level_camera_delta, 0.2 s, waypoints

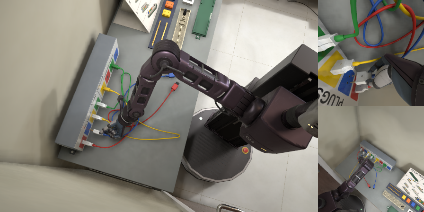R -172 1046 176, -92 16 -37, 25 95 -21, 5, tips 7 27 104, 13 52 107, 6 37 56, -8 35 48, -18 34 45. Base. Camera 1915, 6 96 27, 100 -6 0

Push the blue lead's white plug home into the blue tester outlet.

R493500503497498501495t506507499i502488497m500500499r500501501l500500500 B500500500
